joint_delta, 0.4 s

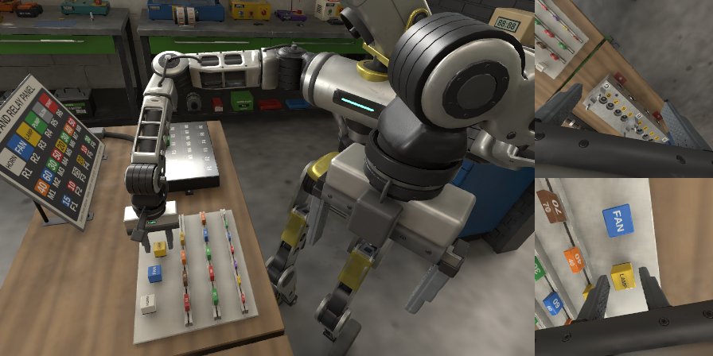R joints 87 44 -113 86 -91 64 -13, 479 -251 25, 0 0 -100, 84 -55 0, 42. L joints 122 37 -99 85 -66 102 -132, 464 192 368, 0 0 -100, 0 100 0, 110. Torso joints 429. Base. Camera 695 229 634, -62 -48 -62, -65 75 8

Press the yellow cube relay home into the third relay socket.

R490496499493495491500500 B500500500
